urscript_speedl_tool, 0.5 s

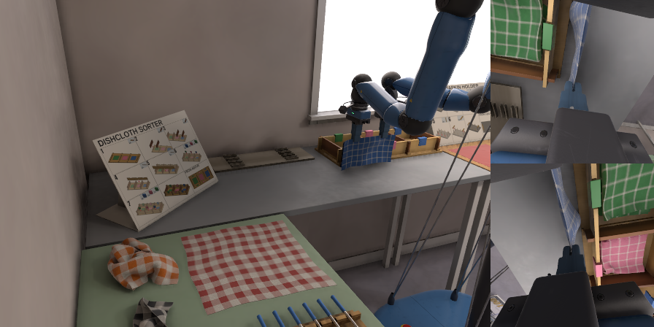R 581 495 1529, 0 100 -1, -34 0 94, 2. L 451 495 1481, 0 100 0, 34 0 -94, 2. Base. Camera 629, 0 38 93, 100 0 0

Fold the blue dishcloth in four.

speedl(in_tool([0.000, 0.000, 0.000, 0.00, 0.00, 0.00]), a=5) # right
rq_move(255) # right
speedl(in_tool([0.000, 0.000, 0.000, 0.00, 0.00, 0.00]), a=5) # left
rq_move(255) # left
set_base([0.000, 0.000, 0.000])
